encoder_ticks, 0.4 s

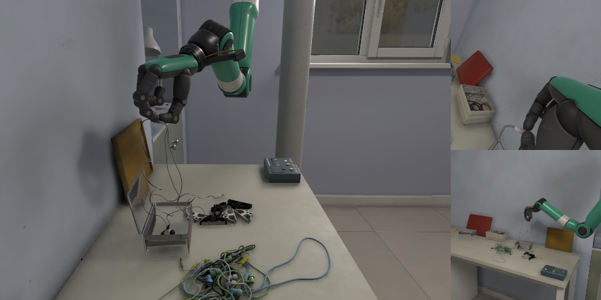R joints -79 23 95 -28 -64 34, 296 709 269, 22 34 -92, 64 66 39, 0, tips 24 44 133, 28 67 135, 9 56 78. Camera 151 1291 405, 1 -95 -31, -100 -1 0
1146,2309,3125,1725,1323,2429,0,24,44,133,28,67,135,9,56,78

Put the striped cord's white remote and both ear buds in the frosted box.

1159,2304,3071,1785,1377,2225,0,24,48,132,28,63,134,9,56,78
